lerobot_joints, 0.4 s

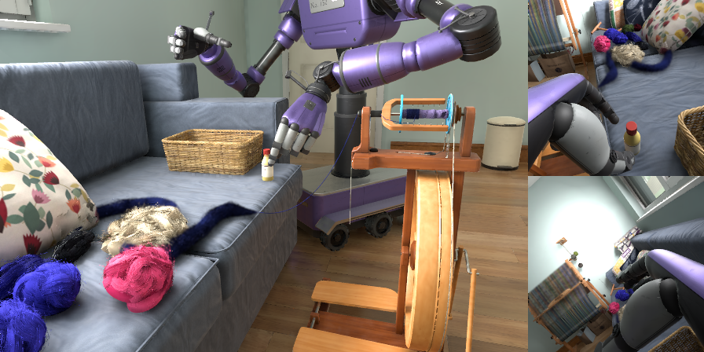R joints 42 21 -27 109 -106 45 -131, 767 33 959, -17 97 -19, 97 20 13, 168, tips 26 -18 216, 37 182 218, 7 183 219, -22 184 213, -49 181 180. L joints 43 66 -69 128 7 -74 132, 672 428 560, 36 -30 -88, -65 -76 0, 44, tips 27 -33 217, 27 -131 220, 11 -76 130, -17 -70 116, -37 -68 104. Torso joints 279. Camera 1267 1570 885, -41 -86 -29, -90 44 -4
{"right_j1.pos": 42.2, "right_j2.pos": 21.5, "right_j3.pos": -27.2, "right_j4.pos": 108.7, "right_j5.pos": -105.8, "right_j6.pos": 45.2, "right_j7.pos": -130.7, "right_grip.pos": 100, "right_thumb_x.pos": 26.2, "right_thumb_y.pos": -18.5, "right_thumb_z.pos": 216.2, "right_index_x.pos": 36.9, "right_index_y.pos": 182.3, "right_index_z.pos": 218.3, "right_middle_x.pos": 7.0, "right_middle_y.pos": 183.1, "right_middle_z.pos": 219.3, "right_ring_x.pos": -21.9, "right_ring_y.pos": 183.8, "right_ring_z.pos": 212.8, "right_little_x.pos": -49.1, "right_little_y.pos": 180.7, "right_little_z.pos": 180.0, "left_j1.pos": 43.1, "left_j2.pos": 66.4, "left_j3.pos": -69.3, "left_j4.pos": 128.3, "left_j5.pos": 7.1, "left_j6.pos": -74.4, "left_j7.pos": 132.4, "left_grip.pos": 26, "left_thumb_x.pos": 26.6, "left_thumb_y.pos": -32.9, "left_thumb_z.pos": 217.4, "left_index_x.pos": 26.5, "left_index_y.pos": -130.7, "left_index_z.pos": 219.7, "left_middle_x.pos": 11.2, "left_middle_y.pos": -75.9, "left_middle_z.pos": 129.6, "left_ring_x.pos": -17.0, "left_ring_y.pos": -69.9, "left_ring_z.pos": 116.0, "left_little_x.pos": -37.4, "left_little_y.pos": -68.3, "left_little_z.pos": 103.9, "t1.pos": 279.4}

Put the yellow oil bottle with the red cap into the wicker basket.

{"right_j1.pos": 42.2, "right_j2.pos": 21.5, "right_j3.pos": -27.2, "right_j4.pos": 108.6, "right_j5.pos": -105.7, "right_j6.pos": 45.2, "right_j7.pos": -130.8, "right_grip.pos": 100, "right_thumb_x.pos": 26.1, "right_thumb_y.pos": -18.5, "right_thumb_z.pos": 216.2, "right_index_x.pos": 36.9, "right_index_y.pos": 182.3, "right_index_z.pos": 218.3, "right_middle_x.pos": 6.9, "right_middle_y.pos": 183.1, "right_middle_z.pos": 219.3, "right_ring_x.pos": -22.0, "right_ring_y.pos": 183.8, "right_ring_z.pos": 212.8, "right_little_x.pos": -49.1, "right_little_y.pos": 180.7, "right_little_z.pos": 180.0, "left_j1.pos": 43.7, "left_j2.pos": 61.6, "left_j3.pos": -71.1, "left_j4.pos": 123.8, "left_j5.pos": 4.8, "left_j6.pos": -74.5, "left_j7.pos": 132.9, "left_grip.pos": 26, "left_thumb_x.pos": 26.6, "left_thumb_y.pos": -33.3, "left_thumb_z.pos": 217.2, "left_index_x.pos": 26.6, "left_index_y.pos": -130.3, "left_index_z.pos": 219.1, "left_middle_x.pos": 11.2, "left_middle_y.pos": -75.9, "left_middle_z.pos": 129.8, "left_ring_x.pos": -17.1, "left_ring_y.pos": -69.9, "left_ring_z.pos": 116.0, "left_little_x.pos": -37.1, "left_little_y.pos": -68.4, "left_little_z.pos": 103.9, "t1.pos": 279.0}
